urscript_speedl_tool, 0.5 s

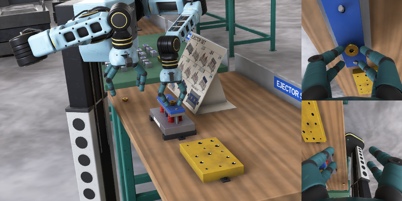R -109 404 1261, -3 99 14, -97 0 -25, 70, tips 19 -44 131, 19 43 131, -19 43 131, -19 -43 131. L 38 574 1566, 0 100 -8, 100 0 2, 31, tips 19 24 131, 19 -23 131, -19 -23 131, -19 23 131. Base. Camera 1521, -3 34 94, 100 8 0

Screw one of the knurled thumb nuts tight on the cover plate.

speedl(in_tool([0.000, 0.000, 0.000, 0.00, 0.00, 0.00]), a=5) # right
rq_move(94) # right
set_thumb([0.000, 0.000, 0.000]) # right
set_index([0.000, 0.000, 0.000]) # right
set_middle([0.000, 0.000, 0.000]) # right
set_ring([0.000, 0.000, 0.000]) # right
speedl(in_tool([0.003, 0.018, -0.001, -0.08, 0.00, -1.03]), a=5) # left
rq_move(236) # left
set_thumb([0.000, -0.014, 0.000]) # left
set_index([0.000, 0.011, 0.000]) # left
set_middle([0.000, 0.011, 0.000]) # left
set_ring([0.000, -0.013, 0.000]) # left
set_base([0.000, 0.000, 0.000])
